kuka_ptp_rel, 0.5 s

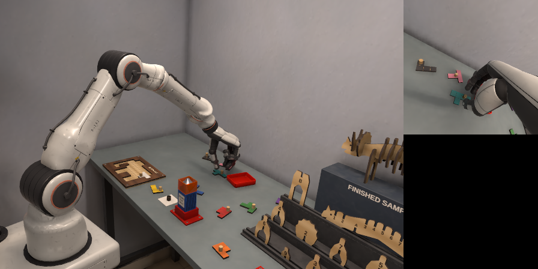R joints -5 34 89 -42 31 45, 790 23 52, 0 1 -100, 93 -37 0, 25, tips 21 43 176, 33 89 178, 9 89 178, -14 57 94, -31 55 84. Torso joints 493. Base. Camera -255 -775 665, 70 62 -34, 67 -74 5

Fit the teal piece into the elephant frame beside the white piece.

PTP_REL {A1 -0.36, A2 1.58, A3 -0.34, A4 -3.16, A5 0.56, A6 4.91}
GRIP(25.0)
